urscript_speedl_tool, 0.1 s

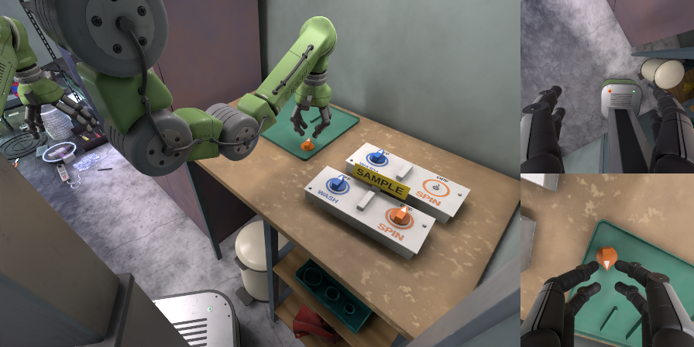R 124 467 661, 0 100 0, -94 0 35, 22, tips 18 -19 147, 18 19 147, -18 19 146, -18 -18 146. L -588 417 645, 0 100 0, 99 0 13, 126, tips 18 74 147, 18 -74 147, -18 -74 147, -18 74 147. Base. Camera 524, -4 70 72, 100 5 0

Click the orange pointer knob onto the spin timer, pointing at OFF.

speedl(in_tool([0.003, -0.001, 0.035, 0.00, 0.00, 0.00]), a=5) # right
rq_move(212) # right
set_thumb([0.000, 0.000, 0.000]) # right
set_index([0.000, 0.000, 0.000]) # right
set_middle([0.000, 0.000, 0.000]) # right
set_ring([0.000, 0.000, 0.000]) # right
speedl(in_tool([0.000, 0.000, 0.000, 0.00, 0.00, 0.00]), a=5) # left
rq_move(0) # left
set_thumb([0.000, 0.000, 0.000]) # left
set_index([0.000, 0.000, 0.000]) # left
set_middle([0.000, 0.000, 0.000]) # left
set_ring([0.000, 0.000, 0.000]) # left
set_base([0.000, 0.000, 0.00])
